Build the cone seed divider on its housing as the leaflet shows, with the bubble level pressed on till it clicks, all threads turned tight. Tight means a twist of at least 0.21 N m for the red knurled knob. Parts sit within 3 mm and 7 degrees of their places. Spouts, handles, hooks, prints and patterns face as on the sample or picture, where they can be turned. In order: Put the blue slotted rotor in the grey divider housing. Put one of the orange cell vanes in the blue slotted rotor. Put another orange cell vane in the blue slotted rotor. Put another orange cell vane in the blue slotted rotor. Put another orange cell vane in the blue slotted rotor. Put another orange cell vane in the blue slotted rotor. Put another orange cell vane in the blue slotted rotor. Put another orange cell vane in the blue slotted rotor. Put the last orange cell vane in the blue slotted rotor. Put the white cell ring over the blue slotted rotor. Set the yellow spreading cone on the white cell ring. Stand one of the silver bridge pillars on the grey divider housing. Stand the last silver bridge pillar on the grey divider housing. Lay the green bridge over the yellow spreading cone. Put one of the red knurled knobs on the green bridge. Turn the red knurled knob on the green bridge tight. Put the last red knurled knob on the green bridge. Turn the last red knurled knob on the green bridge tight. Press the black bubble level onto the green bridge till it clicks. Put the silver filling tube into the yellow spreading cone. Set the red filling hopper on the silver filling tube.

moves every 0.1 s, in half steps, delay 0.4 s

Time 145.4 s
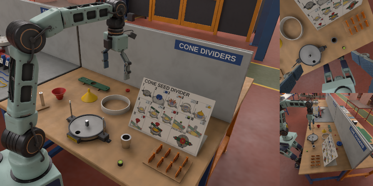C532 R478616485500600500569500427138e416559424

hold
R500496500
R500482500e500482500
R500466500e500464500
R500454500e500456500
R500448500e501458502
R500448500e501458502
R500456500e500458500
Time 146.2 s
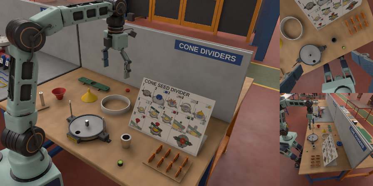C532 R478614485500600500569500427138e416558424

R500460500e500458500
R500464500e500458500
R500466500e499458498
R500478500e499466498
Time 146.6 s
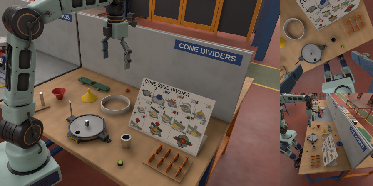C532 R478601485500600500569500427138e416546425

hold
hold
hold
hold
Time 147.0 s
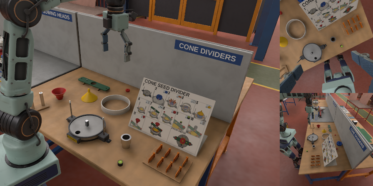C532 R478595485500600500569500427138e416537424

hold
R500500500 B503502503
B512507512
B525516526
B537524538
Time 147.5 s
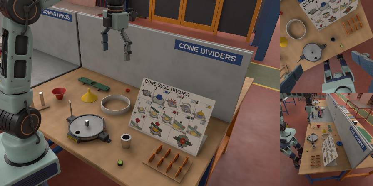C532 R478595485500600500569500427138e416537424

B545530546
B546531548
B543528545
B534522536
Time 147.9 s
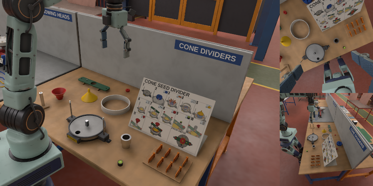C532 R476595496500600501572501431138e417537430

B522515524
B509506511
hold
hold
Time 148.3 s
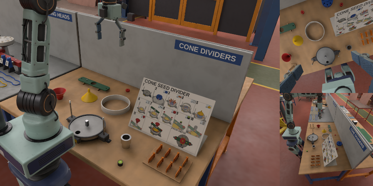C532 R467595530500600500581500442138e417537456

hold
hold
hold
hold
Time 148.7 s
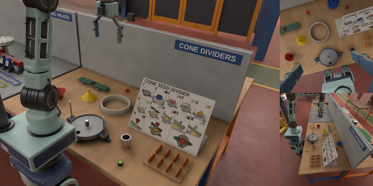C532 R464595535500600500583500444138e416537463

R506506504499496498500
R512516510500490496500
R522530518499482494500
R531542523497474490500
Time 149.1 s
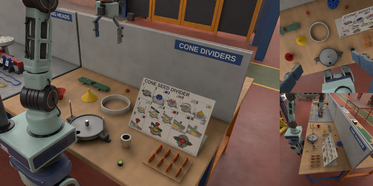C532 R464595535500600500583500444138e416537463

R540550527497470488500
R543554533497466486500
R543554533497466486500
R542554531496466487500
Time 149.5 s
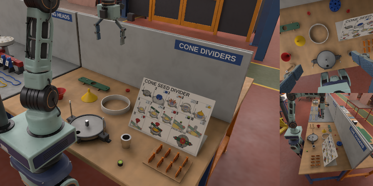C532 R468601539504600499589496455138e417538466

R544556532494464487500
R543554533494466487500
R543554533493466486500
R543556533493466486500
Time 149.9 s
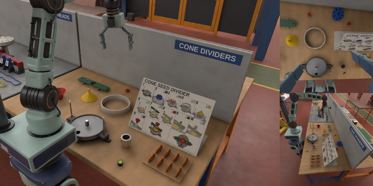C532 R477611545513599499596487476138e419540472

R543554533491466486500
R545556534491466486500
R543554534489468487500
R543554533489466486500
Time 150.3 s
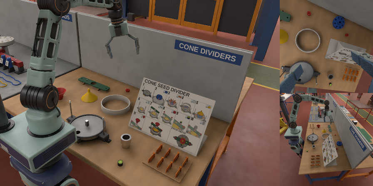C532 R486623552523597498597477503138e422544480

R542554531489468486500
R544554530487468486500
R544554530487468486500
R544556530487468486500
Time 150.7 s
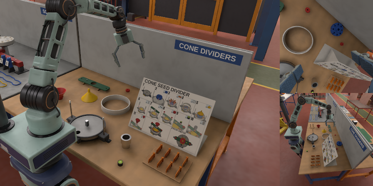C532 R497637560534594497589469533138e426551491

R543554528485468487500
R544556527483468488500
R545556525483470488500
R545554520482470486500
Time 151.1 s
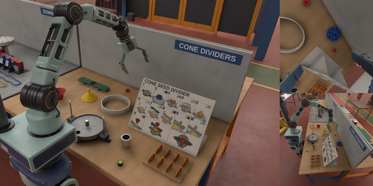C532 R505647566542591496577466553138e429556497

R545554520482470486500
R545554518482472486500
R545554516480472487500
R545554516480470487500
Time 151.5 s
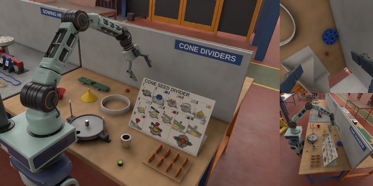C532 R516661572552585495557470577138e434568508

R547556515479472488500
R545554514479474488500
R545556516476474487500
R545558516478474486500
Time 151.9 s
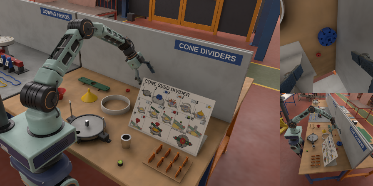C532 R526673576561579495536478591138e438579514

R545566520481478489500
R543568524485482492500
R528554520491490495500
R515536513496496497500
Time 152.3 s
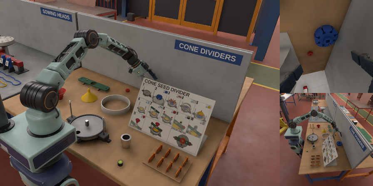C532 R536685579568573494516493598138e442594520

R504514509
hold
hold
R500500500
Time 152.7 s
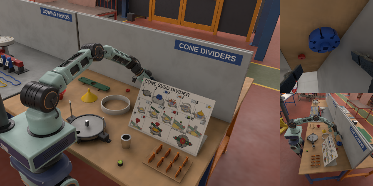C532 R542697583572570494508500600138e447610523

R500502500
R501510502
R503522501
R504538500
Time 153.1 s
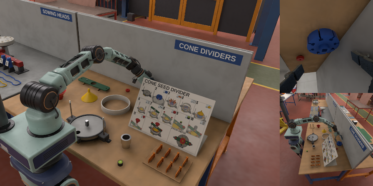C532 R543697583572569494508500600137e447610523

R504552500501498502500
R503552501
R500546500
R500532500
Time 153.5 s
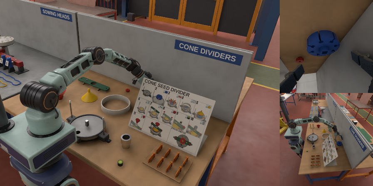C532 R543702583572569495508500600137e448614523

R500522500
hold
hold
R502500499500500500460
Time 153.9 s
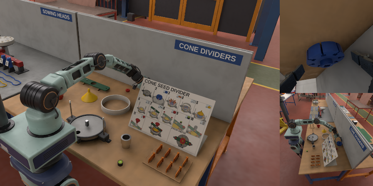C532 R543711584571570496507500600137e449620523

R502500499500500500460
R500500500500502500460
R500500500500502500464
hold
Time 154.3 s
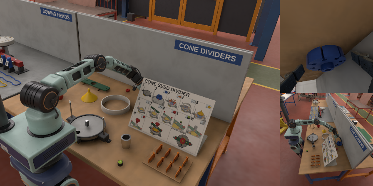C532 R543713584571570496507499600137e449623523

hold
hold
hold
R500490500
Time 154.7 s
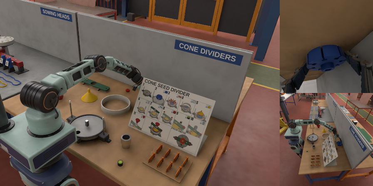C532 R543713584571570495507499600105e449623523

R500476500
R500448500
R497426499
R496408497
R496400495
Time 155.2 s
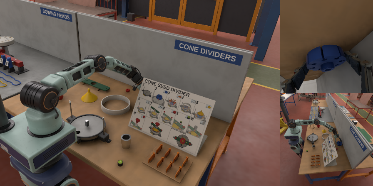C532 R543712584571570495507499600105e449621523

R495394494
R492396493
R491400491
R490398489
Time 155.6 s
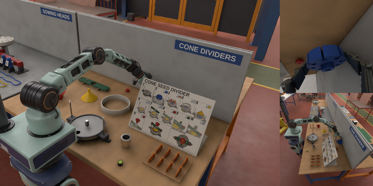C532 R543696583571570496507499600105e447606522

R487400486e477434480
R484400481
R481400478
R478402477
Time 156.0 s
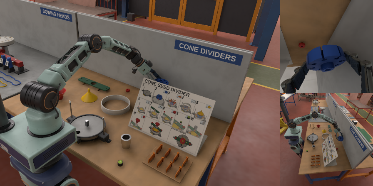C532 R542676582571570496507499600105e445593519

R477414476
R478428477
R482458482
R488484490
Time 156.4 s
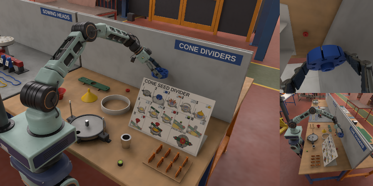C532 R538654578571570496507499600105e440578513

R496498495
hold
hold
hold
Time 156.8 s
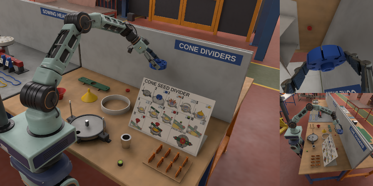C532 R533639573571570496507499600105e435567507

B498500500
B490500500
B476499500
B460499500
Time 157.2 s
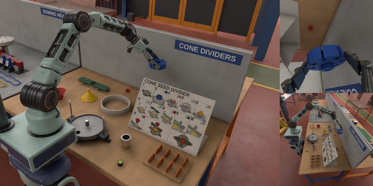C532 R533640573571570495507499600105e435567506

B451499501
B448500501
B455500501
B469500500
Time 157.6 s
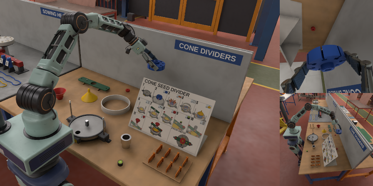C532 R530640568571570495508500600105e433567503

R502500504 B487499500
hold
hold
hold
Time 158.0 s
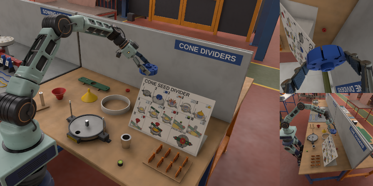C532 R517639550571570496507499600105e421567485

hold
hold
hold
R499486498
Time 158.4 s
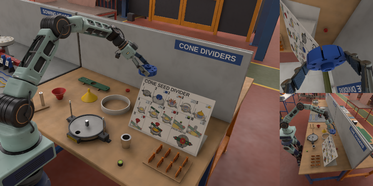C532 R517640549571570495507500600105e419567483

R495474494501504502500
R485476478505512506500
R475490463507518510500
R469508455506524513500
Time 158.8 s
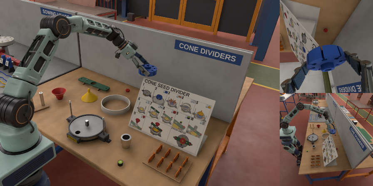C532 R517639549571570495507500600105e419567483

R465522450506528513500
R464534449506530513500
R464532449506530513500
R464532449504530513500
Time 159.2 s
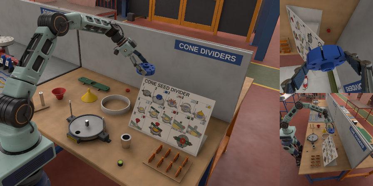C532 R512636542566575490520496598105e418563479

R465532450503530512500
R461534452503532510500
R459532456502530508500
R457532461502530508500
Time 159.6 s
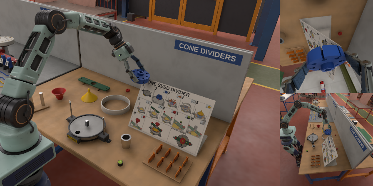C532 R506643533557580482538494592105e417561477

R456532464502532508500
R453532467499532507500
R451530473496530506500
R448532476498532505500
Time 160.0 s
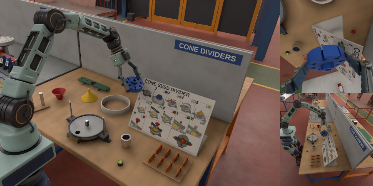C532 R496651522544585471561496579105e417560476

R448532479497532504500
R442532481495532504500
R440532487495532503500
R439532489495532503500
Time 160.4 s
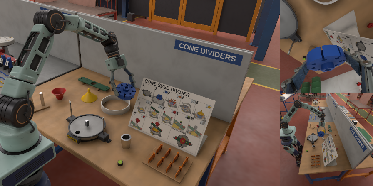C532 R487657516533586462576499565105e416561478

R439532489492530502500
R440530491492530502500
R438532490491532500500
R439530489489530501500
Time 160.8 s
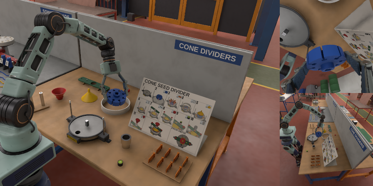C532 R473666512519585451591503541105e414565482

R438532490488530499500
R440532491488530497500e486532527
R439532489488530497500e486532527
R439532489486528498500
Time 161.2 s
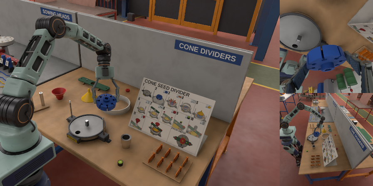C532 R461672510509582444598505522105e413568486

R439534489486528498500
R445546491487524495500
R454554493489520496500
R474548497493512499500
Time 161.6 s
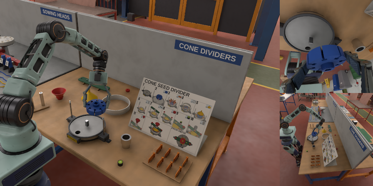C532 R446680507495575434600504496105e410577493

R490536498497506499500
R500518500
R500508500
hold
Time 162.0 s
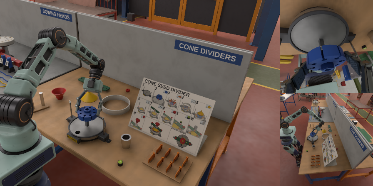C532 R436690506487570429598500482105e410586498

R500500500
hold
hold
R498506496
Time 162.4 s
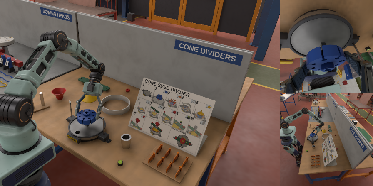C532 R436693506487570430598500481105e410587499

R499512494
R500514496
R499514498
R500518500
R500524500
R500530500
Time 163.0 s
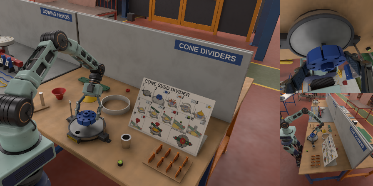C532 R436695505487570430598500481105e410588499

R500532500
R500528500501500502500
R500518500
R500508500
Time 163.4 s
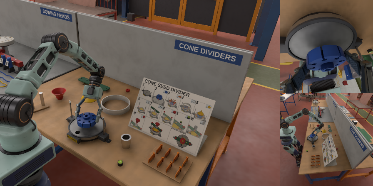C532 R436700505487570430598500481105e411592501

hold
hold
R500502500501498502520
hold
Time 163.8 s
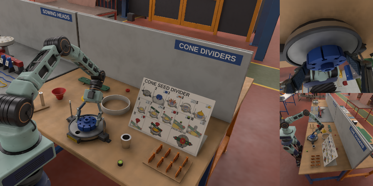C532 R436705505486570430598501481105e412595501

R500500500500500500500
R500500500
hold
hold
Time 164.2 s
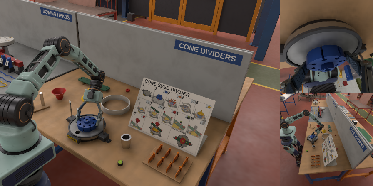C532 R436705505487570430598500482108e411595502

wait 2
R500488500
R500474500
R500458500
R504446498500500500460
